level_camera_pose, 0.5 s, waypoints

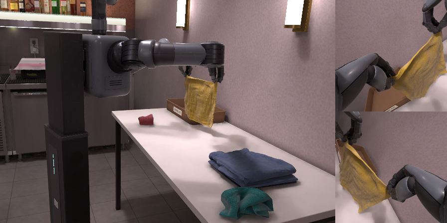R 266 237 1635, 12 97 19, 53 -23 82, 0, tips 17 46 120, 24 53 123, 6 58 125, -13 52 121. L 122 234 1813, 21 97 9, -90 23 -37, 1, tips 14 -40 122, 24 -58 124, 6 -59 125, -13 -53 121. Base. Camera 1367, 1 25 97, 100 -4 0
R567559659512597519553477582000t500500500i500500500m500500500r500500500 L530559703521597509410523463001t500500500i500500500m500500500r500500500 B500500500

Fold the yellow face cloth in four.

R576571667515597520557475578000t503513494i499491496m500493497 L540570712522597511412525458000t505483493i499512495m500506497
